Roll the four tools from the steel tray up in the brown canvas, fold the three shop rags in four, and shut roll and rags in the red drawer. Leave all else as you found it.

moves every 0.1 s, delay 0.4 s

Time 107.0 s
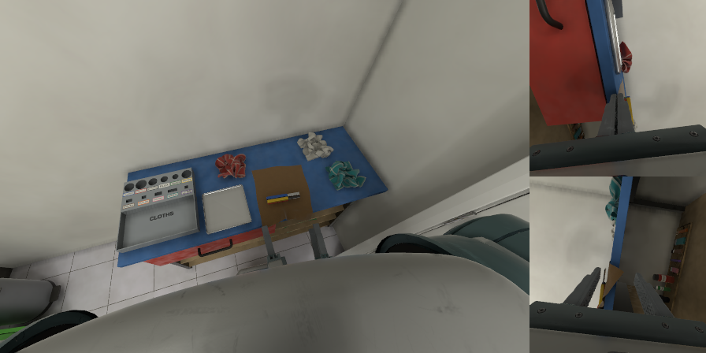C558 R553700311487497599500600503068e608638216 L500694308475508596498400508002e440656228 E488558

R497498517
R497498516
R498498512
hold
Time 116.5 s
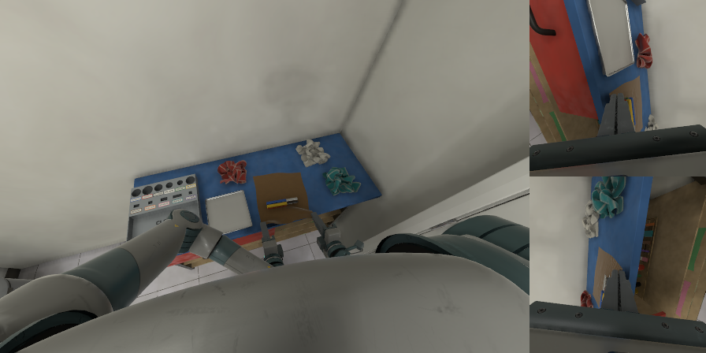C558 R554699324481547586510588454002e598632194 L499699312481548586490412547002e440636287 E488558

R501491506484500496500 L497490506486500496500e470500496
R501491505483500496500 L497489506486500496500e474498500
R501491505483500496500 L497489506485500496500
R500491506483500496500 L497490508484500496500
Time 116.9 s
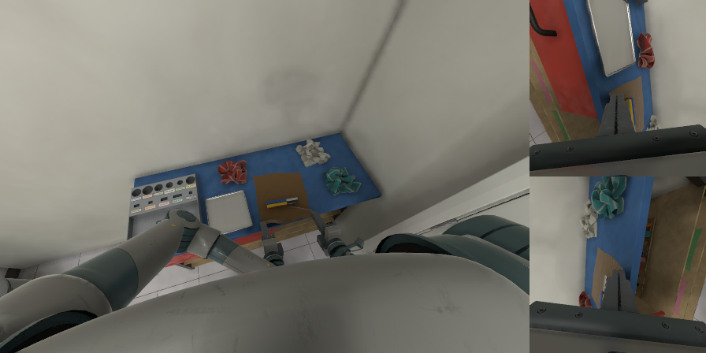C558 R555698325482551584511586450002e603632198 L499698313482553583489415551002e438636287 E488558

R499492508482500496500 L497491510483500496500
R498492510481500496500 L496492512482500496500
R497493511480499496500 L496492512481500495500e483479521
R498492511480499496500 L496492512481500495500e483477522
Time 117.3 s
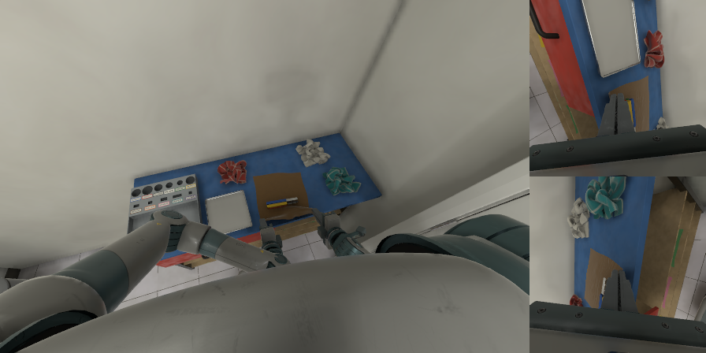C558 R555695327485566574514576436002e618630212 L498695315484566574486425564002e429635287 E488558

R498492511480499496500 L497491512481500495500
R498491511481500495500 L497491511481500496500
R498491510481500495500 L497491511481500496500
R498490510481500495500 L497491510481500496500
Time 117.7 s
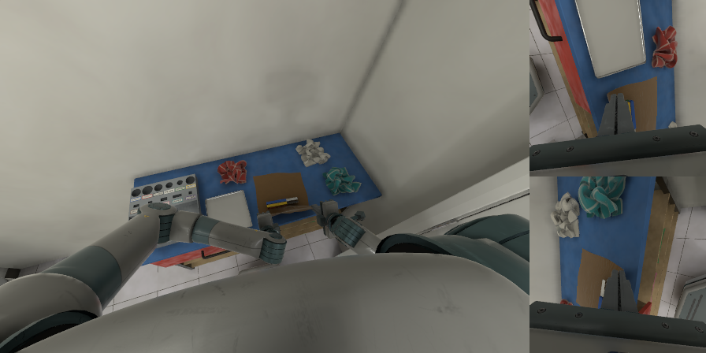C558 R555693330488579560517561423002e624631230 L497693319487579559483439577002e423631291 E488558

R498490510481500496500 L497491510482500495500
R498492508486500497500 L498492507487500496500
L498495504
L499497501497500499500
